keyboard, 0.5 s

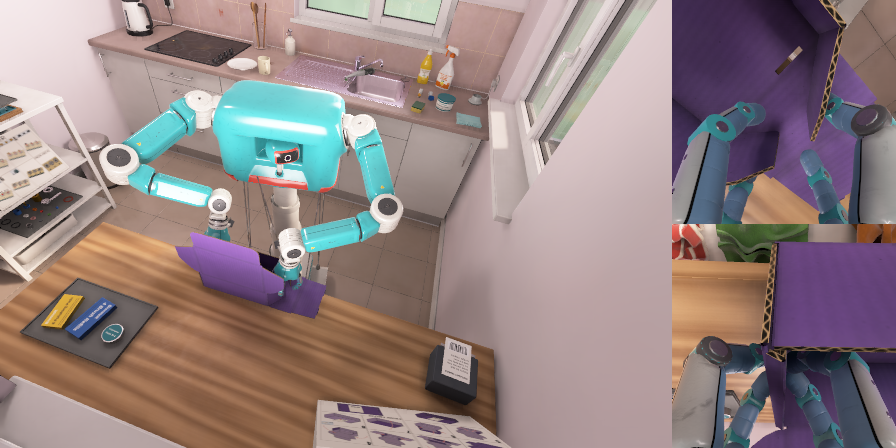R -325 927 685, -13 91 -40, 52 -29 -81, 11, tips 0 -16 119, 8 0 117, 0 8 118, -17 0 121. L -76 928 606, -9 99 3, 28 -1 96, 64, tips 0 41 126, 28 0 128, 0 -36 126, -29 0 128. Base. Camera 1840, 7 72 69, 100 -10 0

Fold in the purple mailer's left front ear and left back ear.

R> x11 L> a34 w10 i1 j6 z11 thumb 0 5 0 index 5 0 -1 middle 0 -5 0 ring -5 0 -1
